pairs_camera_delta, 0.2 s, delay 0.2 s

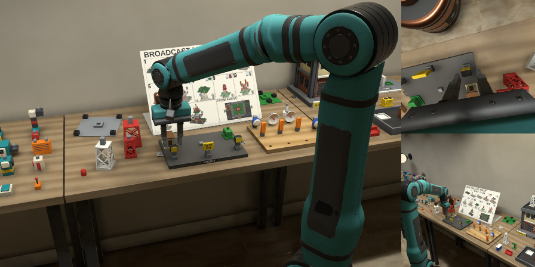R -86 24 1273, 0 87 49, -96 13 -23, 36. Camera 707, 0 -88 -48

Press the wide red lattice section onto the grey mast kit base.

position x=-68 y=-66 z=+25 rotation rx=-0.3 ry=+1.1 rz=+0.1 grip=-6
